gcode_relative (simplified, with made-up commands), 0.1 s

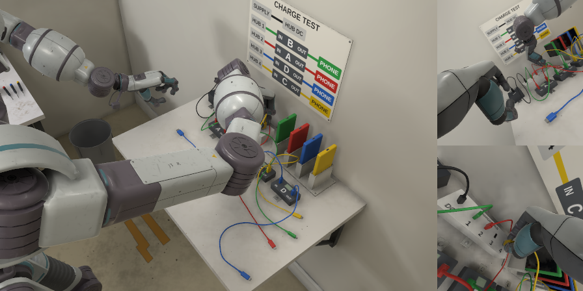R 841 54 879, -6 -36 -93, 100 2 -8, 0, tips 23 46 153, 23 76 156, 9 56 79. L 612 326 931, 55 -15 -82, -79 22 -57, 13, tips 25 -34 133, 26 -82 135, 8 -54 92. Base. Camera 73 -696 1882, 41 55 -73, 80 -60 0

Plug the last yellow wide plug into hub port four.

T1 G91 G1 X-0.2 Y0.1 Z-1.1
